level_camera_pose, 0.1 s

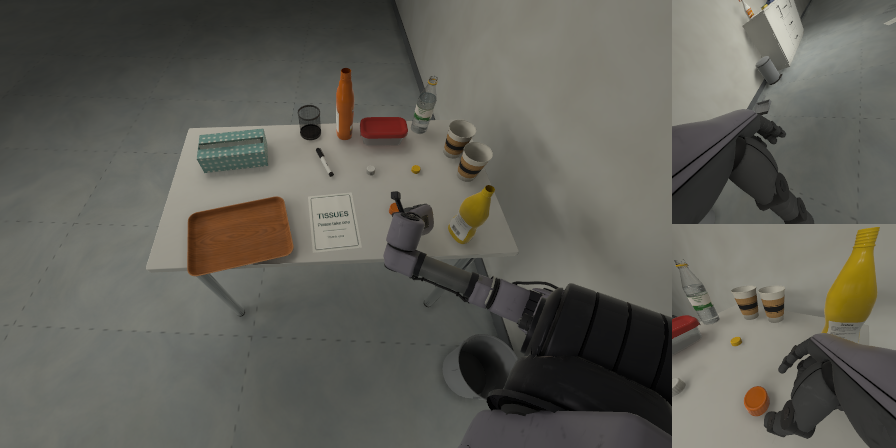R 210 736 494, -24 79 57, 96 9 28, 36, tips 15 12 124, 24 81 125, 5 43 74, -11 40 66, -27 37 60. L -383 834 -357, -9 100 0, -67 -6 74, 96, tips 15 12 123, 26 -105 124, 5 -106 125, -16 -106 122, -40 -102 103. Base. Head -53 58. Camera 1524, 0 85 52, 100 0 0
R553684373476579557596509528036t500500500i500500500m500500500r500500500l500500500 L404709161491600500433494574096t500500500i500500500m500500500r500500500l500500500 B500500500 E500500

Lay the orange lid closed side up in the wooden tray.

R550688379476579557596509528036m500501500r500500499l500501500
